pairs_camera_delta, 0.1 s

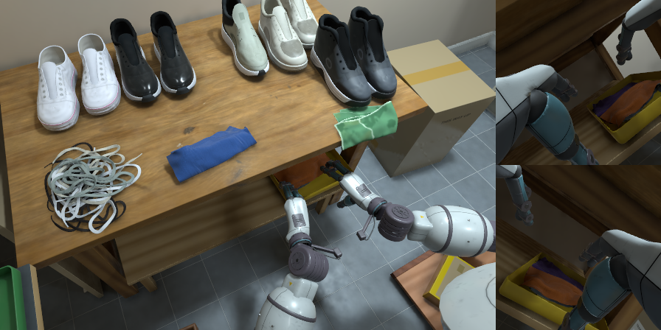R 297 74 1167, -31 1 95, -39 -91 -11, 119, tips 21 -14 152, 30 129 154, 5 130 155. L 138 139 1118, -13 -5 99, 14 99 7, 119, tips 22 13 152, 30 -129 154, 6 -130 155. Base. Camera 1495, 1 -56 -83

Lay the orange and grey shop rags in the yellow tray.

R: position x=-1 y=+13 z=-8 rotation rx=+0.8 ry=-0.7 rz=+0.5 thumb thumb_x=+0 thumb_y=+0 thumb_z=+0 index index_x=+0 index_y=+0 index_z=+0 middle middle_x=+0 middle_y=+0 middle_z=+0 | L: position x=-7 y=+14 z=-9 rotation rx=+1.1 ry=-0.7 rz=-0.7 thumb thumb_x=+0 thumb_y=+0 thumb_z=+0 index index_x=+0 index_y=+0 index_z=+0 middle middle_x=+0 middle_y=+0 middle_z=+0 | base forward=+0 left=+0 turn_left=+0.0
